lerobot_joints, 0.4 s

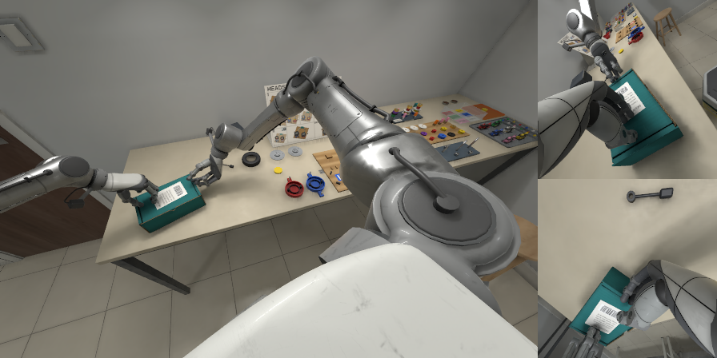R joints 84 46 -122 79 -8 31 -103, 662 -56 84, 0 97 -25, 1 -25 -97, 14, tips 15 26 134, 23 55 130, 6 58 125, -11 44 71. L joints 73 49 -80 89 111 -49 -47, 659 118 86, 1 2 -100, -1 100 2, 22, tips 15 -30 135, 25 -70 135, 6 -68 135, -11 -43 71. Torso joints 736. Base. Camera 114 -47 631, 54 -36 -76, -56 -83 0
{"right_j1.pos": 84.0, "right_j2.pos": 45.6, "right_j3.pos": -122.0, "right_j4.pos": 78.8, "right_j5.pos": -8.3, "right_j6.pos": 31.3, "right_j7.pos": -103.2, "right_grip.pos": 14, "right_thumb_x.pos": 14.6, "right_thumb_y.pos": 26.4, "right_thumb_z.pos": 134.2, "right_index_x.pos": 23.2, "right_index_y.pos": 55.3, "right_index_z.pos": 129.8, "right_middle_x.pos": 6.0, "right_middle_y.pos": 58.3, "right_middle_z.pos": 125.5, "right_ring_x.pos": -10.6, "right_ring_y.pos": 43.5, "right_ring_z.pos": 71.1, "left_j1.pos": 72.9, "left_j2.pos": 48.9, "left_j3.pos": -79.8, "left_j4.pos": 89.2, "left_j5.pos": 111.1, "left_j6.pos": -48.7, "left_j7.pos": -47.2, "left_grip.pos": 22, "left_thumb_x.pos": 15.2, "left_thumb_y.pos": -30.3, "left_thumb_z.pos": 134.5, "left_index_x.pos": 25.4, "left_index_y.pos": -69.9, "left_index_z.pos": 135.3, "left_middle_x.pos": 6.4, "left_middle_y.pos": -67.7, "left_middle_z.pos": 135.4, "left_ring_x.pos": -10.7, "left_ring_y.pos": -43.3, "left_ring_z.pos": 71.2, "t1.pos": 735.9, "forward.pos": 0.0, "left.pos": 0.0, "turn_left.pos": 0.0}

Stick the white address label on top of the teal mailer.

{"right_j1.pos": 82.6, "right_j2.pos": 44.0, "right_j3.pos": -121.5, "right_j4.pos": 77.6, "right_j5.pos": -7.9, "right_j6.pos": 31.0, "right_j7.pos": -103.6, "right_grip.pos": 52, "right_thumb_x.pos": 14.7, "right_thumb_y.pos": 26.4, "right_thumb_z.pos": 134.2, "right_index_x.pos": 28.7, "right_index_y.pos": 97.0, "right_index_z.pos": 136.6, "right_middle_x.pos": 7.9, "right_middle_y.pos": 99.6, "right_middle_z.pos": 137.9, "right_ring_x.pos": -10.6, "right_ring_y.pos": 43.8, "right_ring_z.pos": 70.4, "left_j1.pos": 72.8, "left_j2.pos": 48.3, "left_j3.pos": -79.8, "left_j4.pos": 88.0, "left_j5.pos": 111.5, "left_j6.pos": -49.5, "left_j7.pos": -47.7, "left_grip.pos": 25, "left_thumb_x.pos": 15.0, "left_thumb_y.pos": -30.5, "left_thumb_z.pos": 134.8, "left_index_x.pos": 25.7, "left_index_y.pos": -71.0, "left_index_z.pos": 135.7, "left_middle_x.pos": 7.2, "left_middle_y.pos": -73.2, "left_middle_z.pos": 136.8, "left_ring_x.pos": -10.7, "left_ring_y.pos": -43.2, "left_ring_z.pos": 70.6, "t1.pos": 733.9, "forward.pos": 0.0, "left.pos": 0.1, "turn_left.pos": 0.0}
